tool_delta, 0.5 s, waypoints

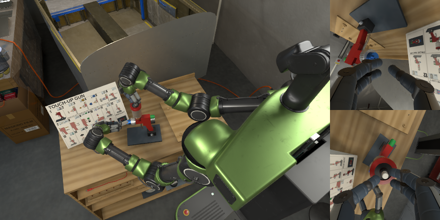R -173 839 702, 16 99 -5, 73 -15 -67, 17, tips 0 -18 145, 12 17 146, -12 16 146. L -282 991 668, 54 54 65, -84 25 49, 11, tips 0 15 146, 12 -13 146, -12 -13 147. Base. Camera 2066, -1 79 61, 100 1 0

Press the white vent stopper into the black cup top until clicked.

R503508481505499500501t500500500i500500500m500500500 L500500500500500500501t500500500i500499500m500500500 B500500500
